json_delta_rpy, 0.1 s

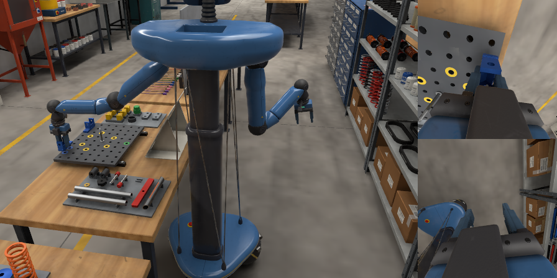R 301 -492 149, 16 -20 -97, -2 -98 20, 67. L -60 802 84, 0 0 -100, 2 100 0, 31. Base. Camera -1573 -298 1028, 86 17 -48, 18 -98 -2

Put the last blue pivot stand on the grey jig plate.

{"left": {"position": {"x": -1.3, "y": 0.0, "z": -1.3}, "grip": 0.21}}
